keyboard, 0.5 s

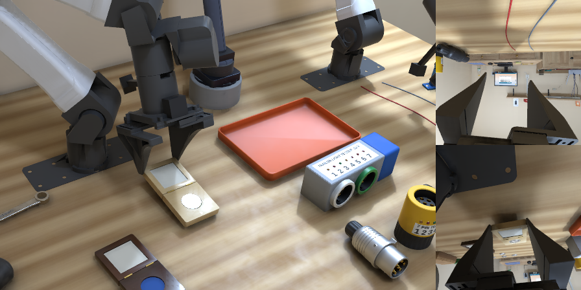R -48 595 747, 22 92 -33, 80 2 60, 62. L 497 527 888, 42 52 -75, 91 -17 39, 75. Camera 1487, 5 60 80, 100 -8 0

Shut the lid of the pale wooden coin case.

R> d9 r38 s9 k4 l3 x1
